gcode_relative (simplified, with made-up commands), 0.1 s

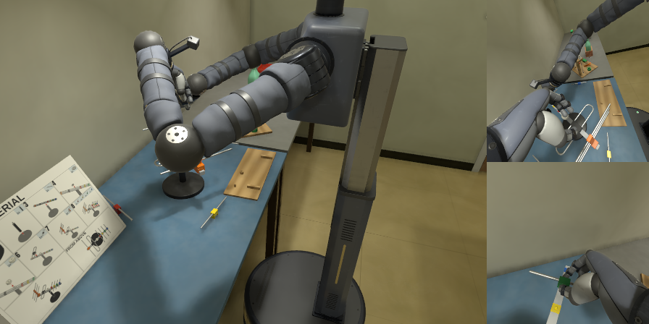R 606 -9 202, 28 35 -89, 77 -64 -1, 3, tips 17 34 124, 18 59 126, 7 45 63, -10 43 56, -22 42 51. L 409 154 383, -28 -8 -96, -43 90 5, 27, tips 15 -25 124, 24 -68 125, 6 -68 126, -10 -40 66, -22 -39 60. Camera -51 993 792, 27 -79 -55, -95 -32 0

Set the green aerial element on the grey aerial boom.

T1 G91 G1 X0.1 Y0.1 Z-0.6 A0.0 B0.0 C-0.3 S0.1
T1 M100 (thumb) 1.6 -0.1 0.1
T2 G91 G1 X0.0 Y0.0 Z0.0 A0.0 B0.0 C0.0 S27.7
